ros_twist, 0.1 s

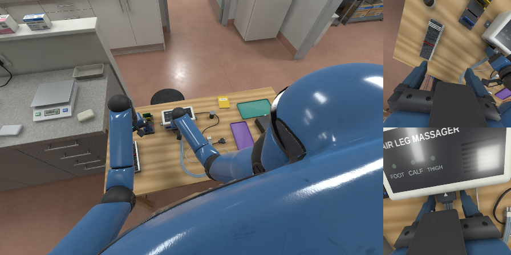R 556 -248 35, 20 -7 -98, -35 -94 0, 62. L 532 -22 220, 0 0 -100, 0 -100 0, 94. Camera 89 -37 891, 44 -28 -85, -54 -84 0

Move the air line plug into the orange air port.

right_twist: {linear: {x: -0.001, y: 0.000, z: 0.000}, angular: {x: 0.00, y: 0.00, z: 0.00}}
right_gripper: {position: 0.062}
left_twist: {linear: {x: -0.001, y: 0.000, z: 0.000}, angular: {x: 0.00, y: 0.00, z: 0.00}}
left_gripper: {position: 0.094}
